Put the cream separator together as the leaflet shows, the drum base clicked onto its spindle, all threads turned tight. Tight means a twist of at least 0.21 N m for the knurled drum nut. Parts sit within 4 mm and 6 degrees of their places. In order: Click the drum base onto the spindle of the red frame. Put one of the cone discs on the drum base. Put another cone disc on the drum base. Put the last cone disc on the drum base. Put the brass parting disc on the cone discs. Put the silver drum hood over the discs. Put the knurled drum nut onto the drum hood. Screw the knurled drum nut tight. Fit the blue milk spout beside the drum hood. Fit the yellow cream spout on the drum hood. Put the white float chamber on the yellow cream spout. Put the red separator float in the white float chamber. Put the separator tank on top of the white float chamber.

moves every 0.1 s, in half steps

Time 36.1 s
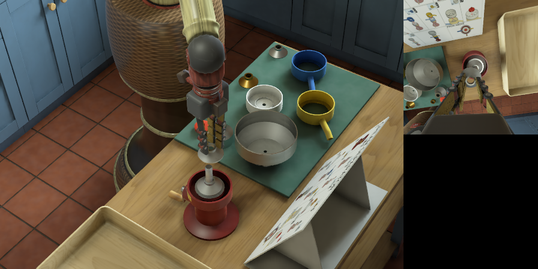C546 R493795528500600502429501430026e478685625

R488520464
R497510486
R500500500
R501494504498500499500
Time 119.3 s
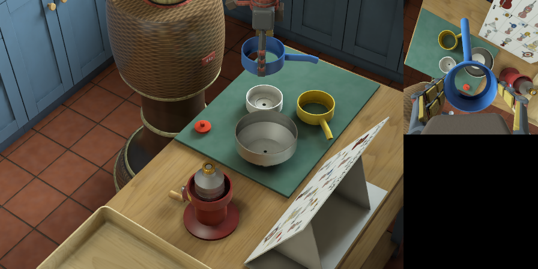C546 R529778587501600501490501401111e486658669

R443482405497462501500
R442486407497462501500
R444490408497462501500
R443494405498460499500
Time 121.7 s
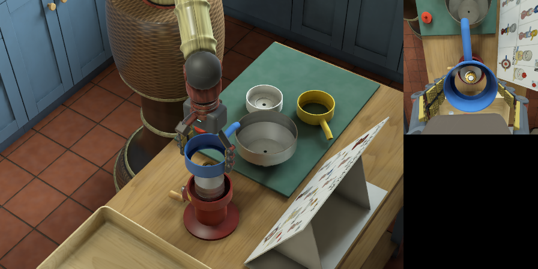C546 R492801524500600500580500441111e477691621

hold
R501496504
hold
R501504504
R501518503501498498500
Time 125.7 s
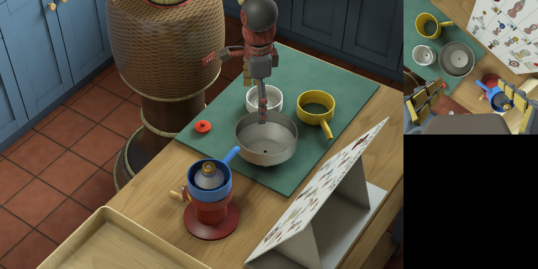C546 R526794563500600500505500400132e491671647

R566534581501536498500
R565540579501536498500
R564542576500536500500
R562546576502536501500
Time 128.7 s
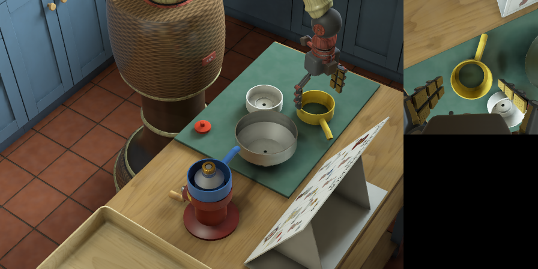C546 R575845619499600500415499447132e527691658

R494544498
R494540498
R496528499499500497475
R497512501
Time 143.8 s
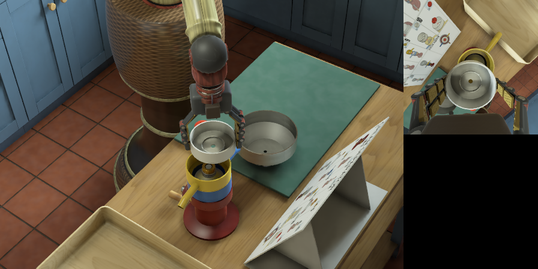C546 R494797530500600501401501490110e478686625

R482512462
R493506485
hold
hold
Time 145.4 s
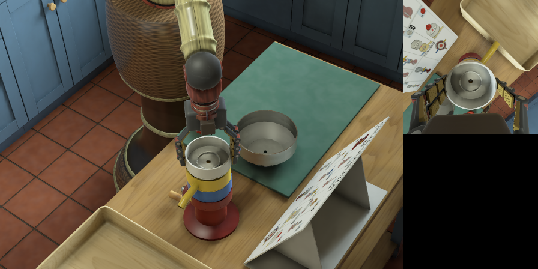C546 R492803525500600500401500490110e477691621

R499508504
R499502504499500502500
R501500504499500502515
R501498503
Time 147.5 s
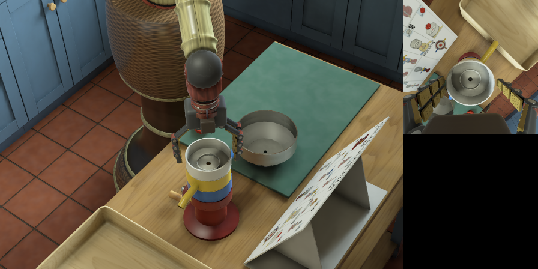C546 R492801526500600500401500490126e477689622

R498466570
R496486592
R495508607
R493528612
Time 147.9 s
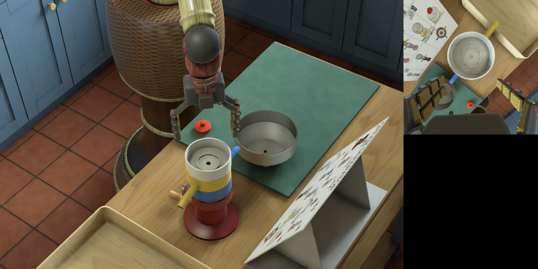C546 R491798544500600499401500490126e477677635

R495536609
R495542607503500499500
R496546605503500499460
R494550604502500501460
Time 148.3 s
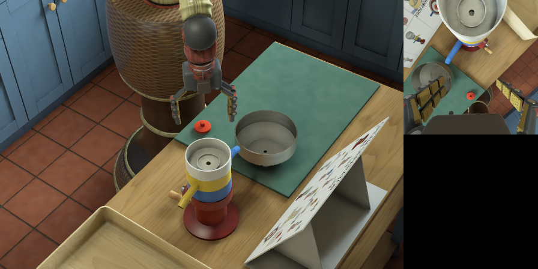C546 R490808566500600500401500490126e476671646

R495554602502500501460
R496558599
R495562596
R496564592
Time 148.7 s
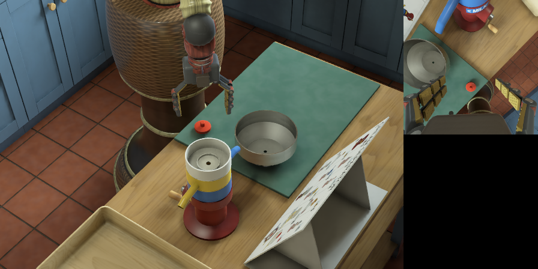C546 R489821586500600500401500490119e476670651

R495568590500500500460
R496570582500500500460
R496568571500500500460
R498556548501500498460
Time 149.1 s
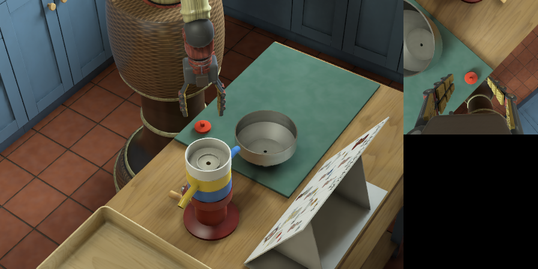C546 R489836603500600500401500490084e478674650

R498540529501500498460
R499518515500500500460
R500504506500500500466
hold
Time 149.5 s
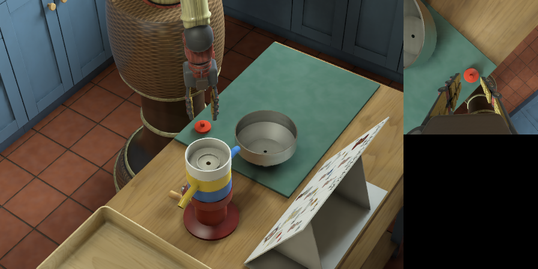C546 R489842607500600500401500490048e479677648

R499496502
hold
R499500502
R499514504497500501500
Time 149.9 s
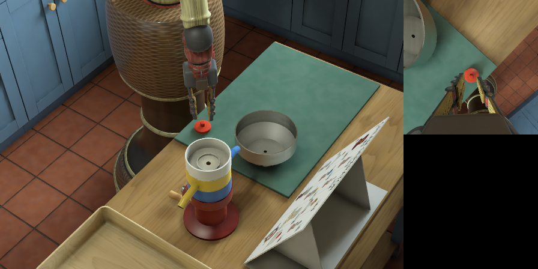C546 R489842607500600501401500490032e479677648

R497528503
R499536504
R499534502500500500477
R499520502
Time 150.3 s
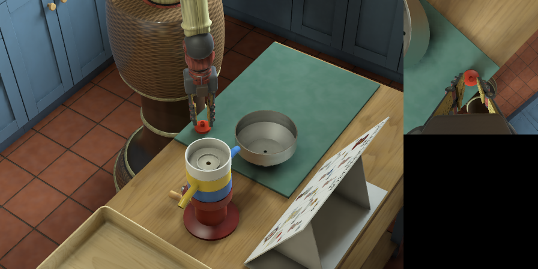C546 R488849607500600500401500490032e480683643

R499506502
hold
hold
hold
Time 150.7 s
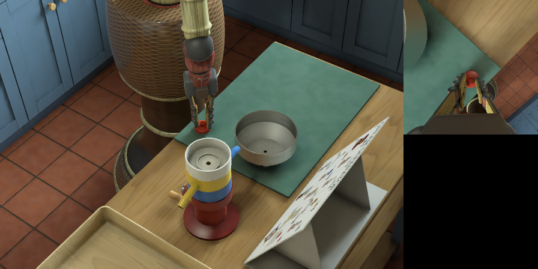C546 R488850607500600500401500490019e480683643

hold
hold
hold
R499480502
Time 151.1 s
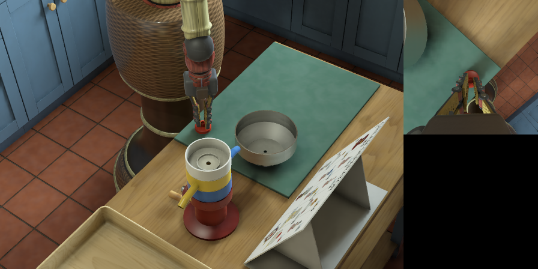C546 R488850607500600500401500490012e480683642

R500460500
R501432492
R500414481
R503404469
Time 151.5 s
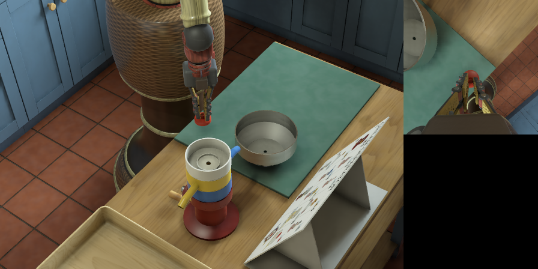C546 R488838605500600499401500490012e478675650

R502402460
R503404450
R504406442
R503412437
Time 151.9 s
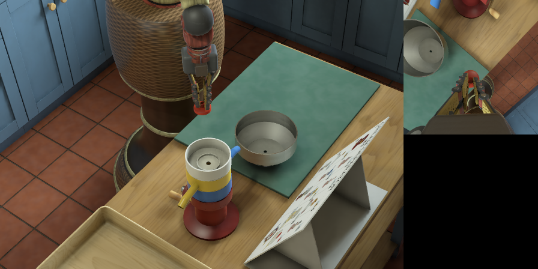C546 R489819595500600500401500490012e475667657

R504416431
R502420429
R504424425
R505428421
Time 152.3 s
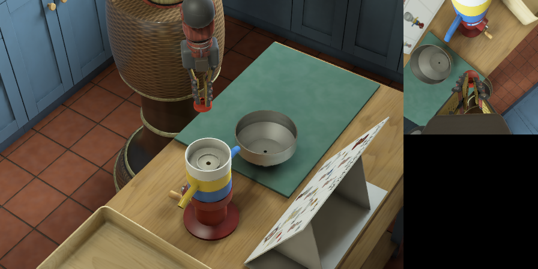C546 R490802579500600500401500490012e474664657

R504432418
R503436414498500499500
R505442410
R505450408
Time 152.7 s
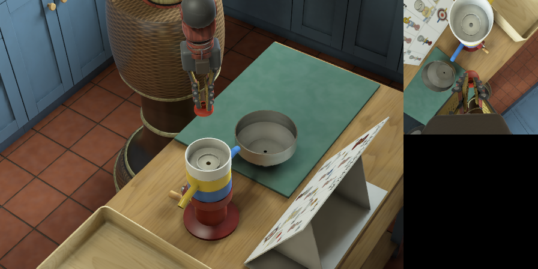C546 R490789561500600500401500490012e475666650

R507456405
R506468402
R504480400
R504498406
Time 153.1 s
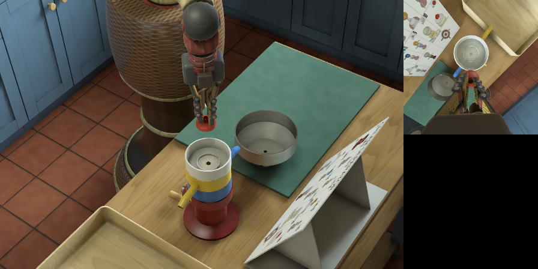C546 R492782539500600500401500490012e476675636

R505512417498500499500
R504520442
R501518467
R500510487
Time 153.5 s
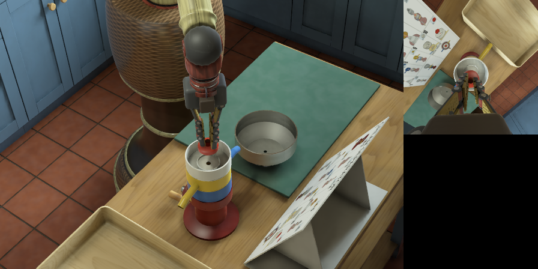C546 R492786525500600501401500490012e477685625

hold
hold
hold
hold
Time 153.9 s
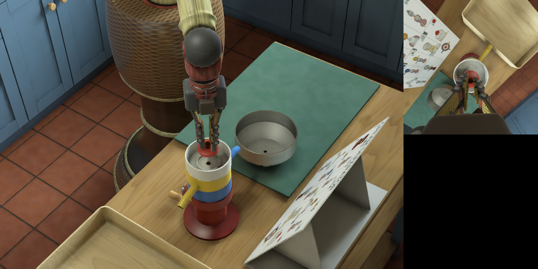C546 R492787525500600500401500490012e477685625

hold
R501506504
R498518506
R498536506502500501500
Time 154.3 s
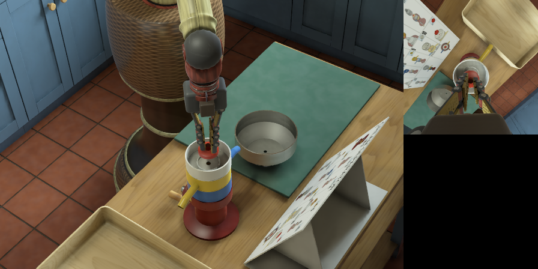C546 R492789525500600500401500490012e477686624

R499544504
R501540504
R501524504
R501508504498500499500
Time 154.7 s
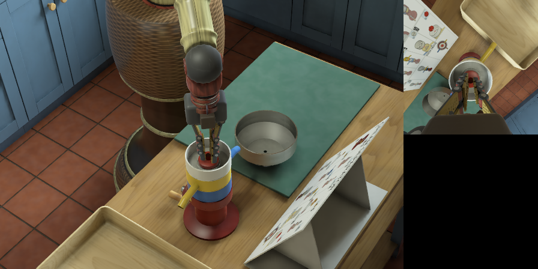C546 R492798525500600501401500490012e477690622

R499500504498500499512
R499498504
hold
hold
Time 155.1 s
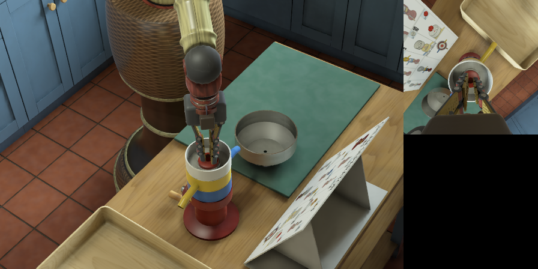C546 R492798525500600500401500490014e477690622

hold
hold
hold
hold
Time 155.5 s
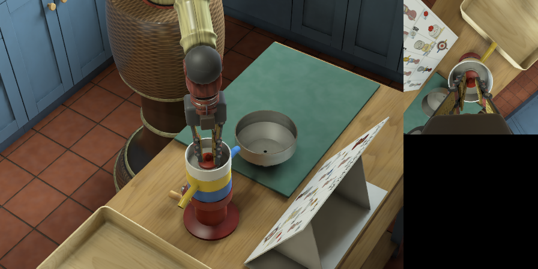C546 R492798525500600500401500490024e477690622

R501480504
R503462510
R510446525500500500503
R517444547
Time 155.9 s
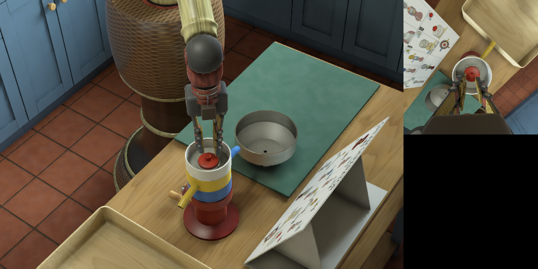C546 R493791528500600500401500490024e477686625

R528456570
R535478587
R537504596
R538522595
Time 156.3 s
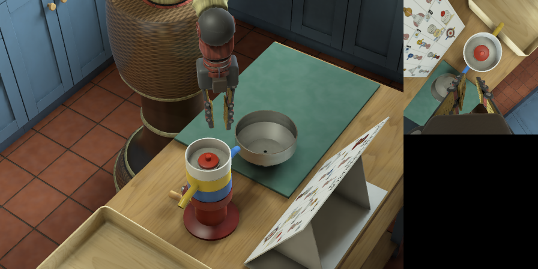C546 R501789546500600500401500490027e480675637

R535538591
R533548586
R532560582
R530566577
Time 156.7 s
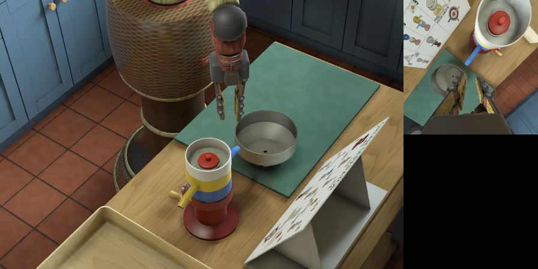C546 R508800563500600500401500490027e483671645

R526576569
R521580559
R517584547
R513578534500500500500
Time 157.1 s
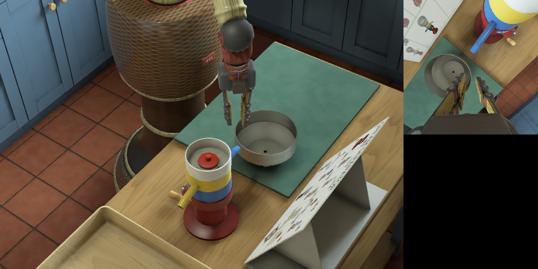C546 R512818574500600500401500490027e487675645

R507560522
R502538511
R500516506
hold
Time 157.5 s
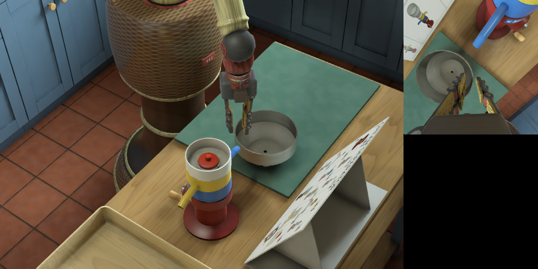C546 R513826576500600500401500490027e489679642

hold
R495510507
R490530509
R490550509
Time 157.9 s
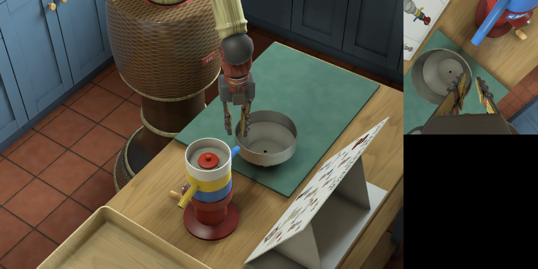C546 R512831577500600500401500490027e489680641

R497558503
R499552502
R501538503498500499473
R501518504
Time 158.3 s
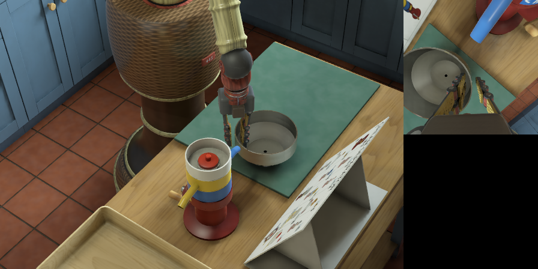C546 R512842577500600500401500490027e491687635

R499504504
hold
hold
R501498503
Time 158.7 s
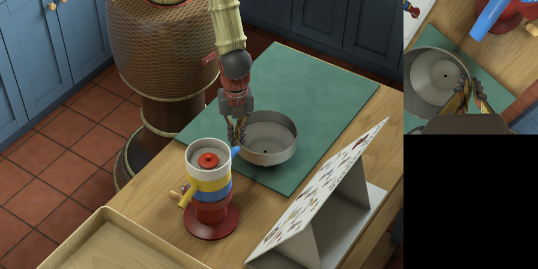C546 R512842577500600500401500490005e491688635

hold
hold
hold
R499478502
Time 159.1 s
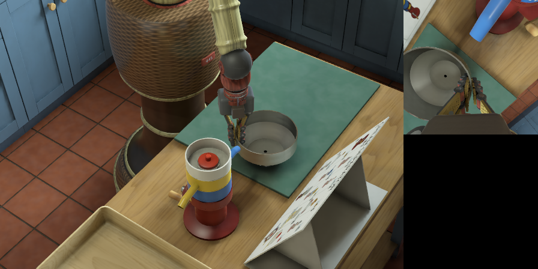C546 R512841577500600500401500490005e491688635

R499456502
R497426497
R494404494
R490390488
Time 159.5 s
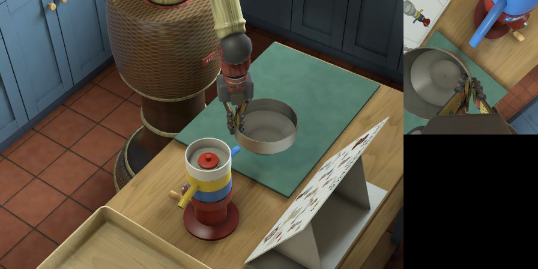C546 R511826576500600499401500490005e488680641

R485386482
R480390474
R477392464
R470396459
